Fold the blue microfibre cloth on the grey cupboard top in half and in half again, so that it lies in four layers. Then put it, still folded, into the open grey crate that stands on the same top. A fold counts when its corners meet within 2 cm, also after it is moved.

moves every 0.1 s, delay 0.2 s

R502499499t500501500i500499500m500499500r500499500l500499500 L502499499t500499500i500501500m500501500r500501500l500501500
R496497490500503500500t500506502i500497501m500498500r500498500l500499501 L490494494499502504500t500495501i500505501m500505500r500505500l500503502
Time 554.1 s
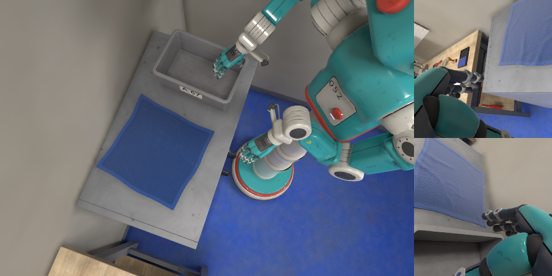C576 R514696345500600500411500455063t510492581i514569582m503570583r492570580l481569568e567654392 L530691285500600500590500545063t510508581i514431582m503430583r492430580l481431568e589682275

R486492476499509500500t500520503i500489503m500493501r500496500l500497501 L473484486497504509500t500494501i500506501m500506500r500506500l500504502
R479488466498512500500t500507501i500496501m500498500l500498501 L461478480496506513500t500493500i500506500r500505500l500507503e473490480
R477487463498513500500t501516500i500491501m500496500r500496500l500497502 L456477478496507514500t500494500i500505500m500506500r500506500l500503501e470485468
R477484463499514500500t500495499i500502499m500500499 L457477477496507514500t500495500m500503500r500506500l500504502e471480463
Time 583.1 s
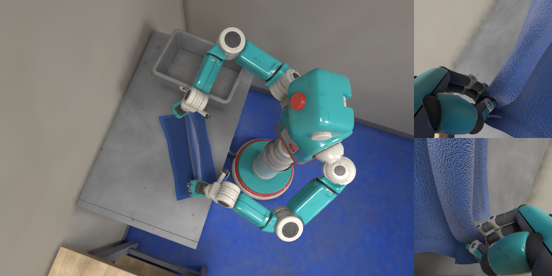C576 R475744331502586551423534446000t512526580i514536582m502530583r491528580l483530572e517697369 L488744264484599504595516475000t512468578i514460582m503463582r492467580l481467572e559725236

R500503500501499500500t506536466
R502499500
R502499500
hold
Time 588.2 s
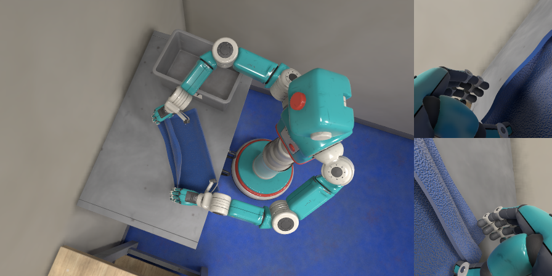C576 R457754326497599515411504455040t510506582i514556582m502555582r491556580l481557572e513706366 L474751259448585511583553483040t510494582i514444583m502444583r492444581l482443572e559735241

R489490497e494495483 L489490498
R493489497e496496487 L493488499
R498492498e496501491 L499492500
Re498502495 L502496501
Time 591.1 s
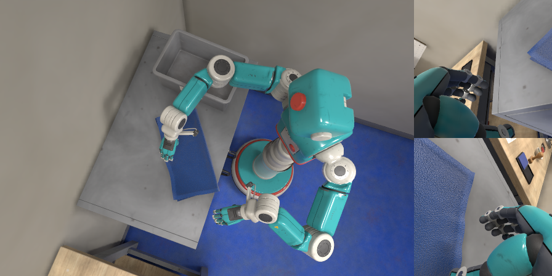C576 R471736292500599512472512405053t509499582i514562582m502563582r491563580l482563570e508700347 L513726243479598500595520524043t510496582i514442583m502443583r492442581l482441572e577721223

R522507469499482496500t500498500i500502500m500502500r500502500l500502499 L536495490501493492500
R522507469500482497500 L536495490501492492500
R522507469500482497500i500501500m500502500l500503499 L536495489500492493500
R522506469499482497500 L536495489500493493500
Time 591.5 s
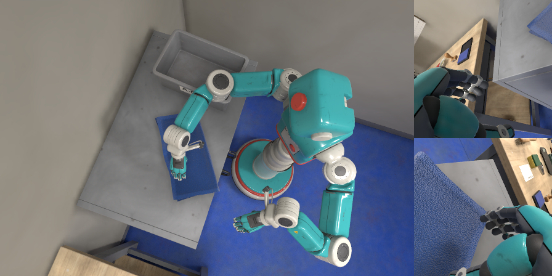C576 R480739278502599511499512401057t509497582i514565582m502564582r491565580l482563570e508703337 L528724238490599500593510534043t510496582i514442583m502443583r492442581l482441572e588717220

R520506472499483497500 L533496491501494493500
R514504483499489498500 L521497495501496495500
L508498499
R501500503500500500500 L501499502
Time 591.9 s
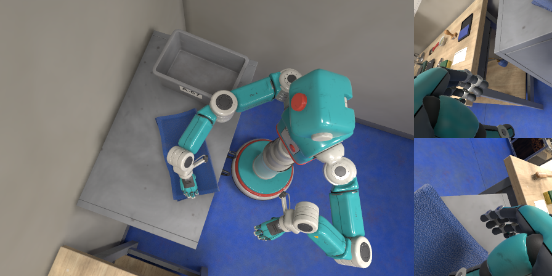C576 R488742265503599512524511404059t509496582i514565582m502566582r491565580l482566569e511706322 L542723234499600500590500544043t510496582i514442583m502443583r492442580l482441572e599713219

hold
hold
R503499502
hold
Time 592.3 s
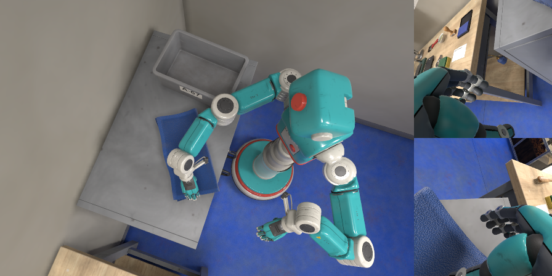C576 R488742264503599512526510404059t509496582i514565582m502566582r491565580l482566569e512707319 L543723234500600500590499544043t510496582i514442583m502443583r492442580l482441572e601712219

L500500501
L498500502
hold
hold
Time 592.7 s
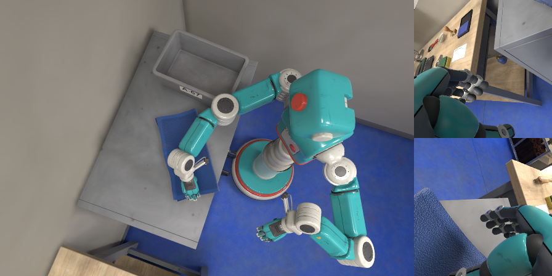C576 R488742264503599512526511404059t509496582i514565582m502566582r491565580l482566569e512707319 L543723233500600500590499544043t510496582i514442583m502443583r492442580l482441572e601712219

L501499501
hold
R502503502
R502516502
R502527502
R502529502
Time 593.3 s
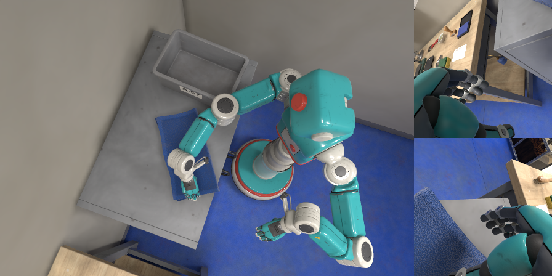C576 R488743264503599512526511404059t509496582i514565582m502566582r491565580l482566569e512707319 L543723234500600500590499544043t510496582i514442583m502443583r492442580l482441572e600712219

R502526502
R503521502
R503515502
R502508502
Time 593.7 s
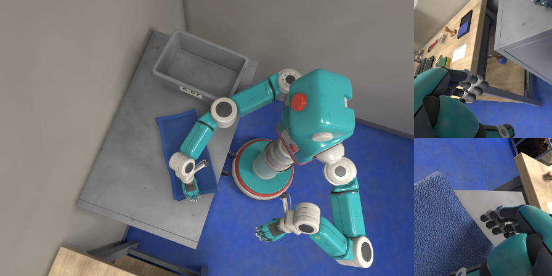C576 R488754264503599512526511404059t509496582i514565582m502566582r491565580l482566569e512713319 L542723234500600500590499544043t510496582i514442583m502443583r492442580l482441572e600713219

Rt500502500i500498500m500496501r500498500l500499501
Rt501506500i500493500m500493501r500495500l500497502
R501503503501501500500l500496502
Rt500506500i500494500r500495500l500496502
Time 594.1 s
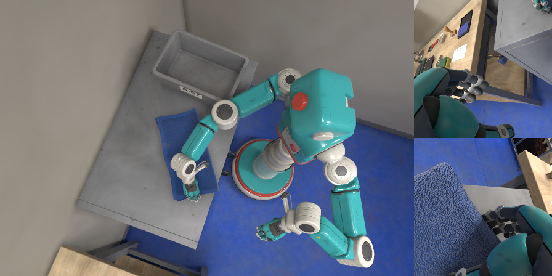C576 R488758264503599511526510404059t509496582i514565582m502566581r491565580l482566569e512716318 L543723234500600500590500544043t510496582i514442583m502443583r492442580l482441572e600713219

Rt500506500i500493500m500492502r500495500l500497501
Rt500507501r500495500l500496501
Rt500507500i500494500m500497501r500495500l500495501
Rt500506500i500494500m500498501r500495500l500494500
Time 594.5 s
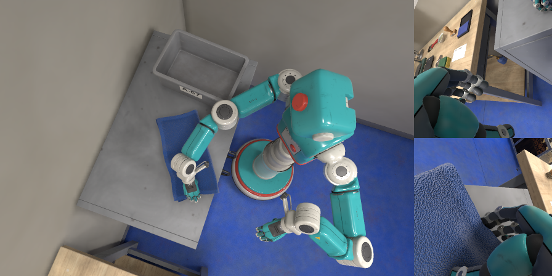C576 R488758263503599510525509404050t510501582i514557582m503564581r491559580l482561571e512716318 L543723233500600500590499544043t510496582i514442583m502443583r492442580l482441572e600713219

Rr500495500l500495500
Rt500505500i500495500r500495500l500495500
Rt500505500i500496500r500495500l500495500
Rt500505500i500496500r500495500l500495500
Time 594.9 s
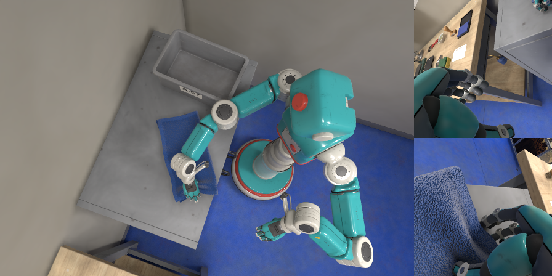C576 R488758264503599510525509404042t510505582i514550582m503565581r491553580l482554572e512716318 L543723234500600500590499544043t510496582i514442583m502443583r492442580l482441572e600713219

Rt500505500i500496500r500495500l500495500
Rt500505500i500496500r500495500l500495500
Rt500505500i500496500r500495500l500495500
Rt500501500i500496500r500495500l500495500
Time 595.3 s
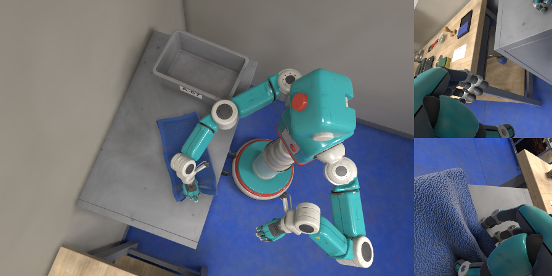C576 R488758264503599511525510404038t510507582i514546583m503565581r491547580l482548572e512716318 L543723234500600500590499544043t510496582i514442583m502443583r492442580l482441572e600713219

Ri500496500r500495500l500495500
Ri500495500r500495500l500495500
Ri500495500r500495500l500495500
Ri500495500r500494500l500495500
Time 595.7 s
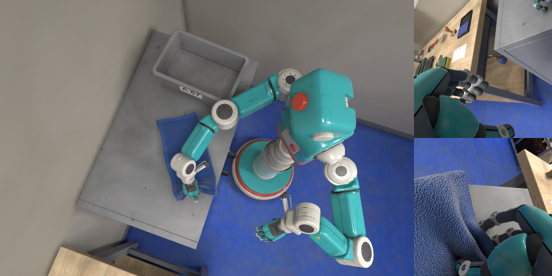C576 R488758264503599511525510404036t510508582i514542583m503565581r491541580l482542572e512716318 L543723234500600500590499544043t510496582i514442583m502442583r492442580l482441572e600713219

Ri500494500r500494500l500495500
Ri499494499r500494500l500495500
Ri499493498r500494500l501495500
Ri500493498r501495499l501495500
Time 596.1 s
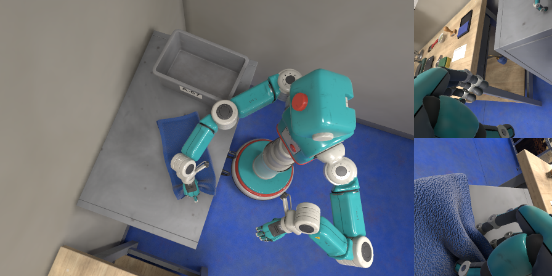C576 R488758263503599511525510404034t510507582i514537584m503565581r491535581l481536572e512716318 L543723234500600500590499544043t510496582i514442583m502442583r492442580l482441572e600713219

hold
hold
Rt501518498i498493497m500493502r500509500l499505500
Rt504537487i497484491m500486501r500511500l500512500
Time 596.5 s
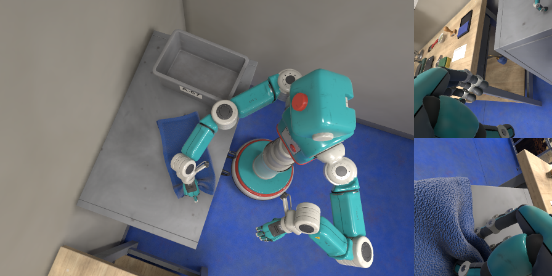C576 R488758263503599511525510404032t510506582i515532583m503565581r492530580l482531572e512716318 L543723234500600500590499544043t510496582i514442583m502443583r492442580l482441572e600713219

Rt507548471i496476482m500480499l500511500
R502503504t508544467i496474479m500479498r500503500l500506500
Rt508542466i494473477m500485497r500497500l500498500
Rt508540467i494471477m500492498r500494500l500495500
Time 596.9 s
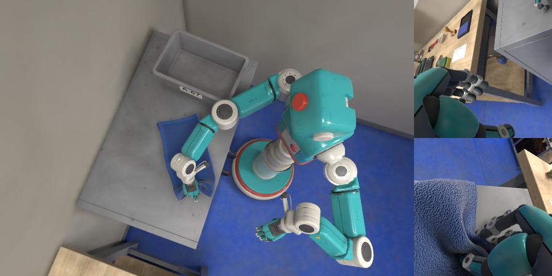C576 R488758264503599511525510404014t510517581i514532583m503551581r492540580l482540572e512716318 L542723234500600500590499544043t510496582i514442583m502443583r492442580l482441572e600713219

hold
Rt508540467r500495499l500496500
Rt508540466m500498500r500495499
hold
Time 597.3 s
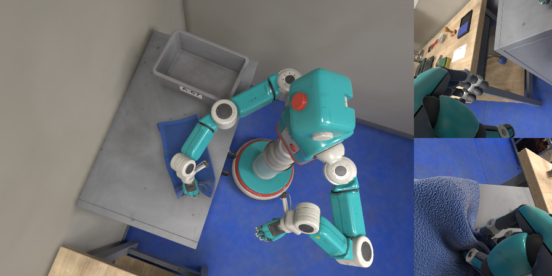C576 R488758264503599512524510404007t510520580i515533583m503541579r491537581l482537573e512715318 L542723234500600500590499544043t510496582i514442583m502442583r492442580l482441572e600713219

R502498503i493471477r501496499
R501488507
R500478511499500500500e494486513
R500469514498500500500e493480515
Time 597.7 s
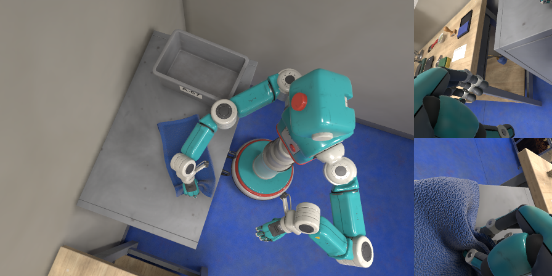C576 R488757264503599512525511404007t511520581i515534583m503540579r491536581l482534573e512715318 L542723233500600500590499544043t510496582i514442583m502443583r492442580l482441572e600713219

R499467517498500500500l500499500e495482517
R497469522498500500500m500498499
R496473526497500500500
R495476529497500501500
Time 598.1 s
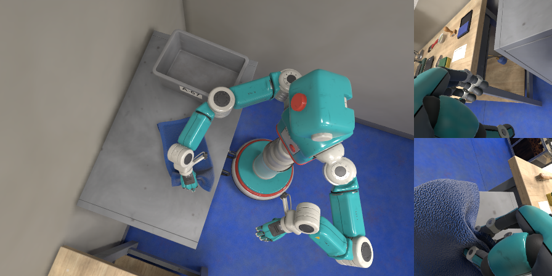C576 R487745270503600509525508403006t511521581i515535583m503540579r491536582l482534573e509708326 L543723234500600500590499544043t510496582i514442583m502443583r492442580l482441572e600713219

R494481532497500501500
R493487534496499500500
R493495535496499500500t507539466
R493505535496500500500r500496499
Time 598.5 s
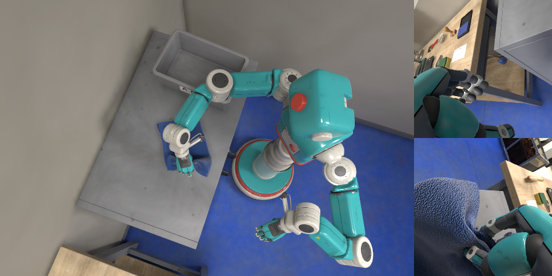C576 R484736281502600505524504403006t511521581i515535584m503541579r491536582l482533573e507704338 L542723234500600500590499544043t510496582i514442583m502442583r492442580l482441572e600713219

R493513534496500500500
R493518532497500500500i492468476m500496499
R494519529497500501500l500499500e504509519
R495519524497500501500r501496498
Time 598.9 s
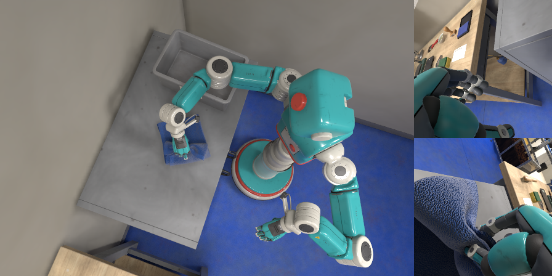C576 R480739295502600499525498403006t511523580i516536584m503541580r491535582l482533573e508707350 L542723234500600500590499544043t510496582i514442583m502443583r492442580l482441572e600713219

R497516518t507538465m500496498
R499509510
hold
hold
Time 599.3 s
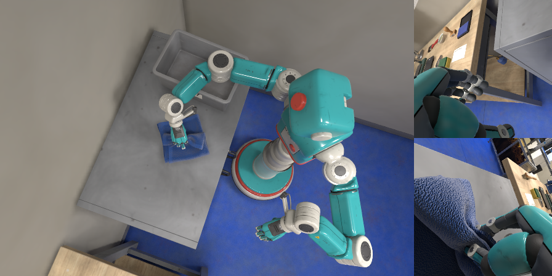C576 R477746304502600495525495403006t511523580i516536584m503541580r491535581l482533573e509711357 L542723234500600500590499544043t510496582i514442583m502443583r492442580l482441572e600713219

hold
R497504505
R494509510
R496515508
R499517504t507538467i493469478r501497499
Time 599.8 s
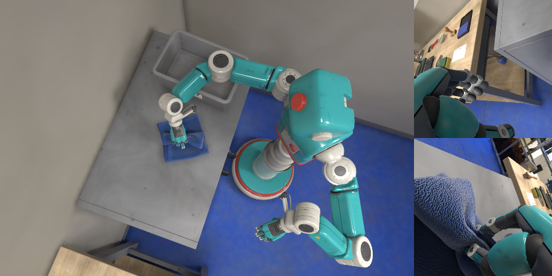C576 R477747305502600496525495403006t511523580i516536584m503541580r491535581l482533573e509712358 L542723234500600500590499544043t510496582i514442583m502442583r492442580l482441572e600713219

R501512501t504531480i495478487m500501500r500503500l498506501
Rt500506498i498497497m499510502r500513501l498517502
Rt499483502i499518500m499516503r500522499l499524500
Rt499478501i499522498m499516502r501520498l501520498
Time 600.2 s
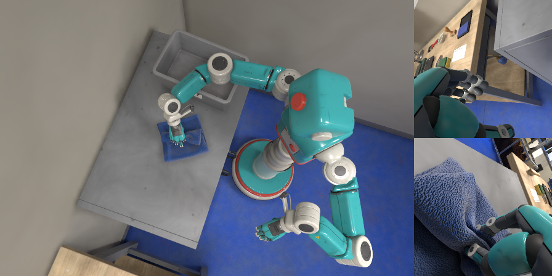C576 R475753307502600495525495403006t511523581i516537584m503542580r491536582l481533573e509714357 L542723234500600500590499544043t510496582i514442583m502443583r492442580l482441572e600713219

Rt500475500i498522497l502512497
Rt500486499i499511498m500504500l502506498
Rt500497500i499502500
R501499502500500499500t500501501i500500501m500501500r500502500l500505498
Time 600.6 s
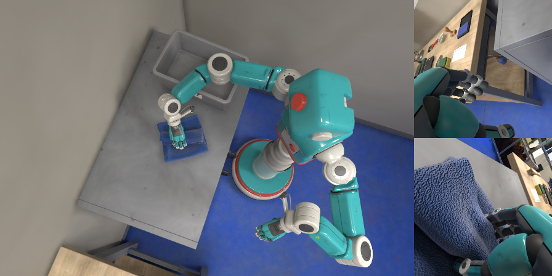C576 R475753307502600496525495403043t510505582i514557583m502559583r491558580l481556573e509715357 L542723234500600500590499544043t510496582i514442583m502443583r492442581l482441572e600713219

R499494510505501497500
R496490518511502495500t500499500i500502500m500503500r500504500l499505498
R495491523513503494500
R495493525512502494500t500497500i500503500m500504500r500504500l499505498
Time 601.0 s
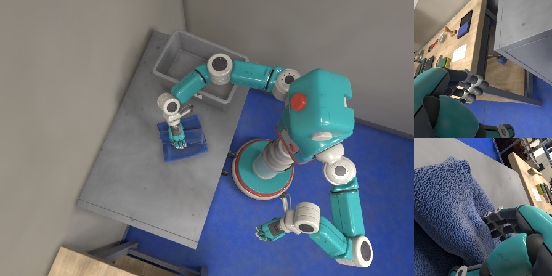C576 R475753309504600498524497403050t510501582i513561583m502560583r491560580l482559572e509714357 L542723234500600500590499544043t510496582i514442583m502443583r492442580l482441572e600713219

R495494526510502495500
R496493524509502495500t500498500
R498486518
R500480510501500500500t500499500i500501500m500501500r501501500l500501499
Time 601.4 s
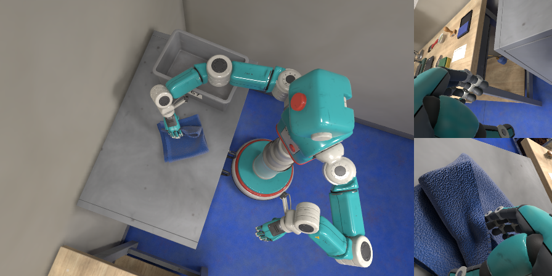C576 R471749320513598516521513403057t510498582i513565583m502565583r491565580l482564570e508711353 L542723234500600500590499544043t510496582i514442583m502442583r492442580l482441572e600713219

R502479502495499505500t500499500
R504483496490499508500t500498500i500502500m500502500r500502500l500502499
R505487493487499510500e506496519 Le497500500
R504490492487499510500
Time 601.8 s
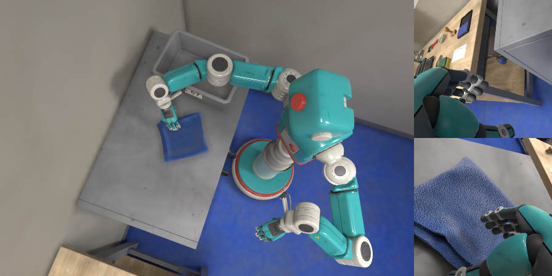C576 R470743324512598517521514403059t510497582i513565583m502565583r492566580l482564570e508708354 L542723234500600500590499544043t510496582i514442583m502443583r492442580l482441572e600713219

R503493495491499506500
hold
hold
hold
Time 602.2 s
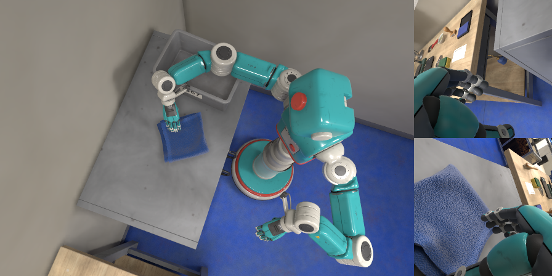C576 R471738321500600500522500402062t510495582i514567583m502567583r491567580l482566569e511707362 L542723234500600500590500544043t510496582i514442583m502442583r492442580l482441572e600713219

R502500501500516500500
R502500501500532500500
R502499501500538500500
R502499500500538500500
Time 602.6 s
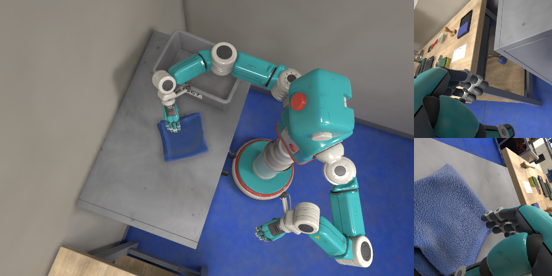C576 R471739320500600500514500401062t510495582i514567583m502567583r491567580l482567569e512707364 L542723234501600500590499544043t510496582i514442583m502443583r492442580l482441572e600713219

R501499499500539500500
R501500500499539500500
R502499500499539500500e505493505
R502499500500539500500
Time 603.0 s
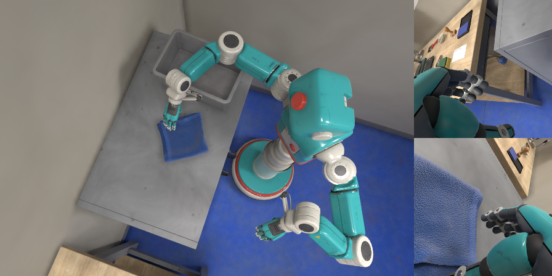C576 R471739321500600501459501409062t510495582i514567583m502567583r491567580l482567569e517707372 L542723234500600500590499544043t510496582i514442583m502443583r492442580l482441572e600713219

R501499500500539500500
R501499500499539500500
R501499500499539500500
R501499500500539500500
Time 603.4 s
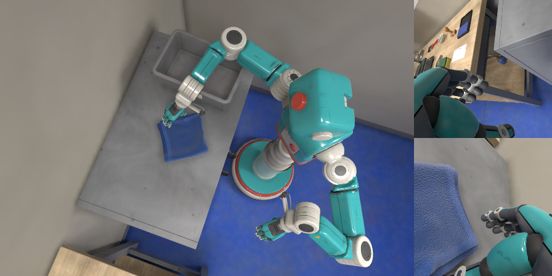C576 R471738320500600501417500445062t510495582i514567583m502567583r491567580l482567569e518705374 L542723234500600500590499544043t510496582i514442583m502443583r492442580l482441572e600713219

R501500501500539500500
R501500501499539500500
R501499500499539500500
R501499500500539500500e489494474
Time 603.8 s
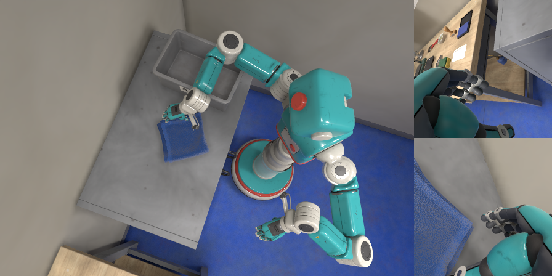C576 R471738321500600500400500498062t510495582i514567583m502567583r491567580l482567569e515703369 L542723234500600500590499544043t510496582i514442583m502443583r492442580l482441572e600713219

R502499500500539500500
R502499501500539501500
R501500501500538500500
R501500501500538500500e495494472
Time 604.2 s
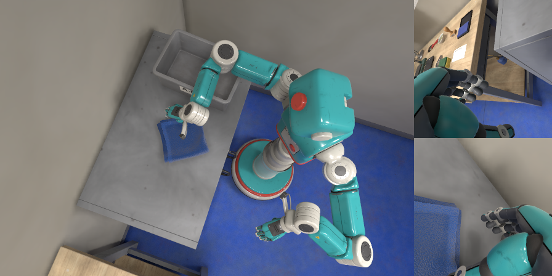C576 R471738320500600500415500552062t510495582i514567583m502567583r491567580l482567569e511701359 L542723234500600500590499544043t510496582i514442583m502443583r492442580l482441572e600713219

R502500500500538500500e497488469
R501499501500536500500e499489471
R501499501500523500500
R501499501500509501500
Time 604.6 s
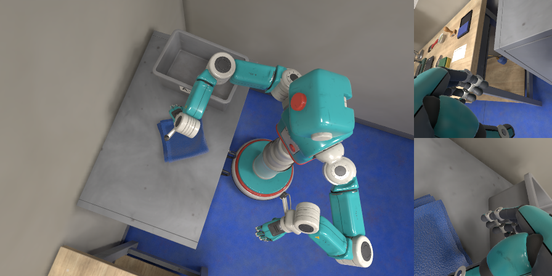C576 R471739320500600500456500590062t510495582i514567583m502567583r491567580l482567569e509699348 L542723234500600500590499544043t510496582i514442583m502443583r492442580l482441572e600713219

hold
hold
hold
hold
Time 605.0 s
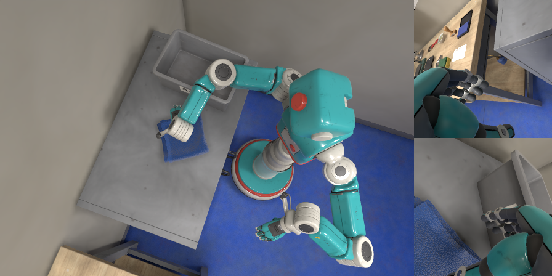C576 R471738320499600500476499597062t510495582i514567583m502567583r491567580l482567569e509698344 L542723234500600500590499544043t510496582i514442583m502443583r492442580l482441572e600712219

hold
R501500502
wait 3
R499502501499492500500t500505501i500497501m500499500r500498500l500498501
R496503500498484499500t500518502i500490502m500495500r500496500l500497501
R495504500498481499500t500505501i500497501m500499500
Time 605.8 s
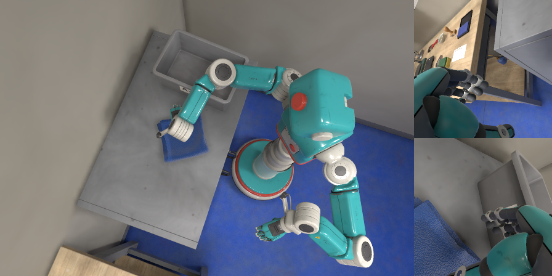C576 R471739320500600500474500597061t510495582i514567583m502567583r491567580l482567569e509698344 L542723234500600500590499544043t510496582i514442583m502443583r492442580l482441572e600712219

R495504500498481500500t501518500i500490501m500495500r500496500l500497501
R495504501498481500500t500494498i500502498
R494504500498481500500t500494498m500495500r500496500l500497502
R494504500499482500500t499492499i500503499
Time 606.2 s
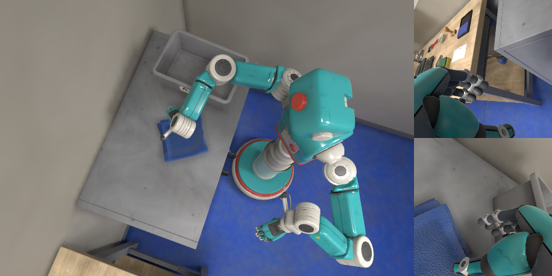C576 R468740320501600498449502586041t510509584i513558585m502563583r491562580l482563570e509698348 L542723234500600500590499544043t510496582i514442583m502443583r492442580l482441572e600712219

R495504500499482500500t500500499i500497500m500496500r500496500l500497501e501500505
R495504500498481500500t500512500i500493501
R495504500498481499500t500502500i500497500m500496500r500497500l500497500
R495504500498481499500t500501500i500498500l500498500
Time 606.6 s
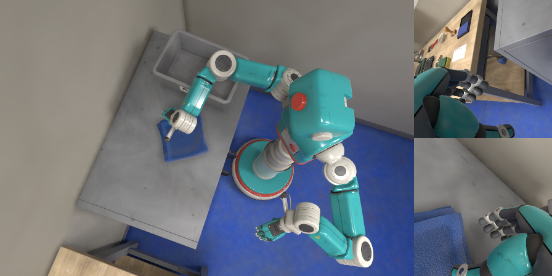C576 R466742319502600496427504569045t510504582i513559583m502558583r492558580l482559572e509699351 L542723234500600500590499544043t510496582i514442583m502443583r492442580l482441572e600713219

R494504500498481500500t500499500m500497500r500496500l500497500
R494504500498481500500i500498500r500497500
R495504500499482500500t500503500i500498500m500496500r500496500l500496500
R495504500499482500500i500498500
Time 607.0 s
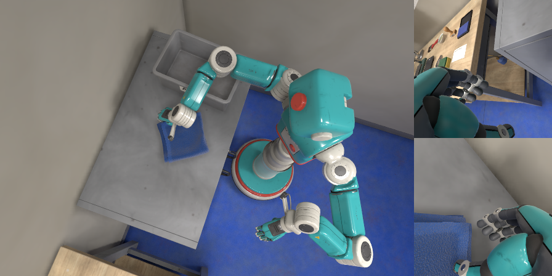C576 R463744319504600494411507546038t510507582i513556583m502554583r492555580l482556572e510700355 L542723234500600500590499544043t510496582i514442583m502443583r492442580l482441572e600713219

R494504500498481500500t500504500i500497500m500496500r500496500l500496500
R494505500498481500500i500496500
R495506499498482500500t500504500i500496500m500497500r500497500l500497500
R495508499498482499500t500507499i500496499m500498499r500498500
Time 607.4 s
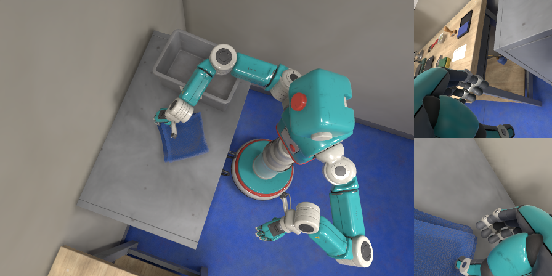C576 R459747319507600494402508516030t510511583i513552583m502550583r492550580l482552572e510703359 L542723234500600500590499544043t510496582i514442583m502443583r492442580l482441572e600713219

R496511500499484499500t502521494i500489497m500493498e500504499
R498514500499490500500t500501500i500498500m500499500
R500515500
R502514500
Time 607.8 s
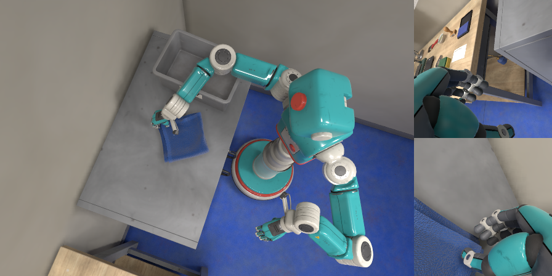C576 R457751318509599493401508494010t511524580i513544582m502545582r492548580l482550572e510705360 L542723234500600500590499544043t510496582i514442583m502442583r492442580l482441572e600713219

R502510501
R502505501t500497500
hold
hold
